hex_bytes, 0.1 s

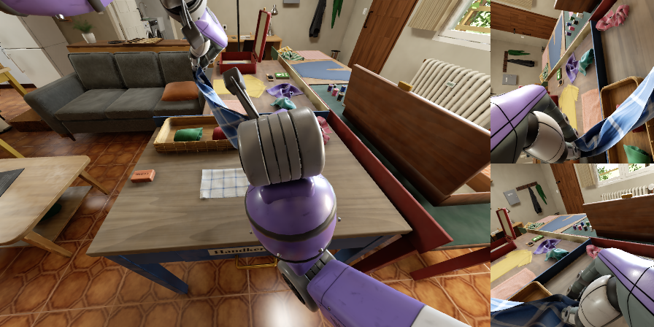R 20 212 319, -47 61 63, 80 0 60, 0, tips 16 42 123, 21 56 125, 4 56 124, -13 52 121. L -109 110 427, -52 74 43, -68 -5 -73, 0, tips 12 -42 125, 20 -49 125, 4 -49 126, -13 -47 122. Base. Head -5 45. Camera 1265, 0 71 71, 100 0 0

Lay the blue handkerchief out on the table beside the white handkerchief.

800800800800800800FFF7F37808267FD87181D7FC84F80D80084D80D800800800800800800FFF800800800800800800800800800800800800800800800800800
